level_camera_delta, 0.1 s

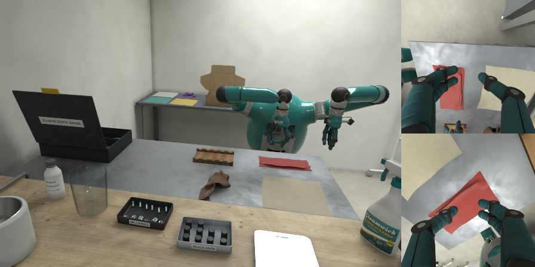R 399 490 1187, 0 100 0, -71 0 70, 37, tips 0 -28 146, 12 26 147, -12 26 147. L 618 458 1112, 0 100 0, -16 0 -99, 37, tips 0 27 145, 12 -26 146, -12 -26 147. Base. Camera 621, 1 36 93, 100 -3 0

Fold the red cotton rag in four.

R513512506500482500501t500501500i500500500m500501500 L509497503500500500500t500500500i500500500m500500500 B500500500
